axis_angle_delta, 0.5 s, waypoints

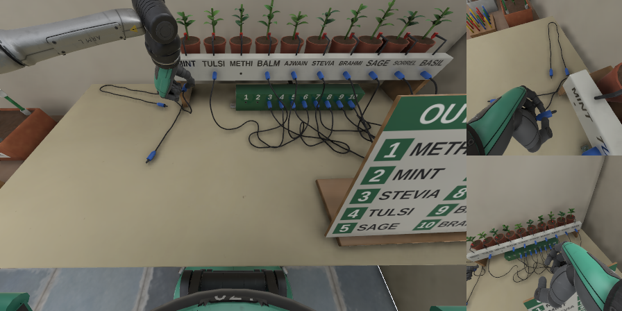R 365 -289 426, 21 61 -76, 83 -52 -20, 14, tips 17 26 106, 17 68 108, 6 43 74, -10 41 66, -22 39 60. L 614 141 119, 41 -44 -80, 0 -88 48, 2, tips 18 -34 106, 18 -57 108, 6 -45 63, -10 -43 56, -22 -42 51. Base. Head 0 43. Camera 171 0 408, 57 0 -82, 0 -100 0

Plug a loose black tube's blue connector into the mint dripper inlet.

right position: 0.0 0.1 0.0; gripper: 1.4; thumb: 0.0 0.0 -0.1; index: 0.0 0.1 0.0; middle: 0.1 0.0 0.1; ring: 0.0 -0.1 0.0; little: 0.0 -0.1 0.0
left position: 1.0 0.0 0.2; rotation: 0.01 -0.95 0.32 1.6; gripper: 0.0; thumb: 0.0 -0.6 -0.2; index: 0.1 0.6 -0.3; middle: 0.0 0.0 0.0; ring: 0.0 0.0 0.0; little: 0.0 0.0 0.0
base: 0.0 0.1 0.0
head: -0.8 -0.6
